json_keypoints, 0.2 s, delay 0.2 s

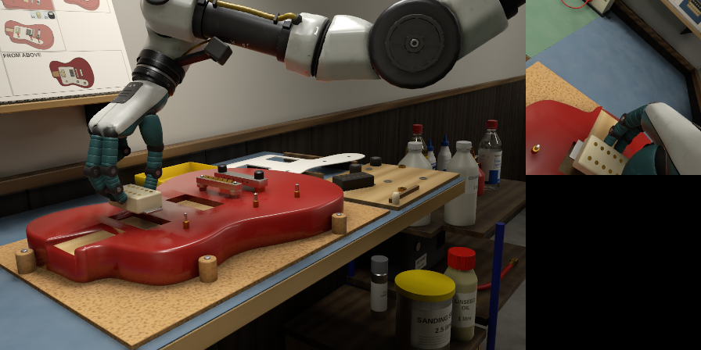R 625 -102 95, 0 0 -100, 43 90 0, 33, tips 15 23 124, 23 70 126, 6 70 125, -11 42 56, -22 42 51. Base. Camera 276 442 258, 29 -93 -24, -96 -29 -4
{"arm": {"points": [624.4, -102.1, 214.5, 613.2, -125.9, 94.5, 635.9, -78.5, 94.5], "thumb": [15.1, 22.5, 124.5], "index": [23.3, 69.9, 125.5], "middle": [5.9, 70.3, 125.2], "ring": [-10.5, 42.2, 56.1], "little": [-22.0, 41.6, 51.2]}, "base": [0.0, 0.0, 0.000]}

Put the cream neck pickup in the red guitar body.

{"arm": {"points": [623.7, -103.1, 212.9, 615.2, -120.4, 93.0, 631.5, -86.2, 92.9], "thumb": [17.1, 45.5, 118.4], "index": [22.6, 57.2, 122.6], "middle": [6.1, 59.8, 121.4], "ring": [-10.7, 42.4, 55.9], "little": [-21.5, 41.5, 51.1]}, "base": [0.0, -0.1, 0.000]}
